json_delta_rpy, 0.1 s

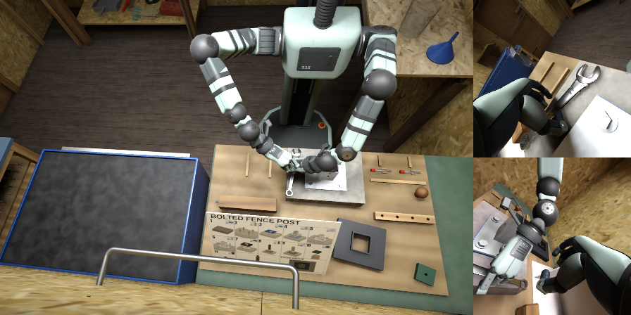R 537 -94 217, 17 30 -94, 47 82 34, 20, tips 14 17 90, 14 62 92, 5 36 62, -8 34 56. L 494 -62 75, -1 -1 -100, 16 99 -1, 19, tips 14 -17 91, 14 -62 92, 5 -36 62, -8 -34 55. Base. Camera 889 -161 1136, -38 -12 -92, -10 99 -9

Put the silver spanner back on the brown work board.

{"right": {"grip": 0.24}, "left": {"position": {"x": 0.2, "y": 0.1, "z": -2.8}}}
